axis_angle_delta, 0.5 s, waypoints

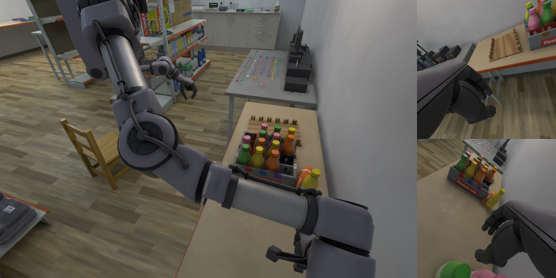R 377 -650 988, 0 0 -100, 64 76 0, 39, tips 15 20 124, 23 73 125, 5 74 125, -11 40 66, -27 38 60. L 267 274 965, 5 -11 -99, -100 3 -5, 20, tips 15 -29 124, 22 -64 125, 5 -65 125, -11 -41 66, -27 -38 60. Base. Camera 135 -795 1496, 17 76 -62, 97 -24 -2

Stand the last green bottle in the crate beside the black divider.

right position: 0.1 0.2 0.0; rotation: 0.99 0.01 0.16 0.1; gripper: 4.0; thumb: 0.0 0.0 0.0; index: 0.0 0.1 0.0; middle: 0.0 0.0 0.0; ring: 0.0 0.0 0.0; little: 0.0 0.0 0.0
left position: 0.1 0.2 0.0; rotation: 0.70 -0.71 0.05 0.1; gripper: 2.1; thumb: 0.0 0.0 0.0; index: 0.0 -0.1 0.0; middle: 0.0 0.0 0.0; ring: 0.0 0.0 0.0; little: 0.0 0.0 0.0
base: -0.8 -2.9 -2.3
